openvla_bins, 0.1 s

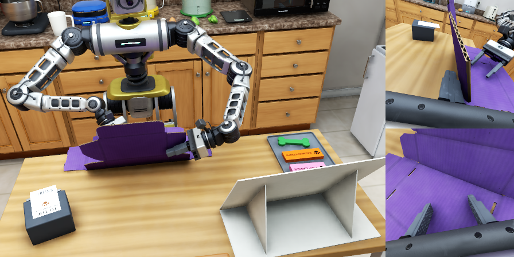R -245 81 1325, 57 82 -4, -67 44 -60, 70. L -75 80 1183, -94 34 9, -13 -56 82, 0. Base. Camera 840, -3 -82 -57

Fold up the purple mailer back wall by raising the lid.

128 128 128 128 128 128 163 126 124 139 128 137 127 0 128 128 128
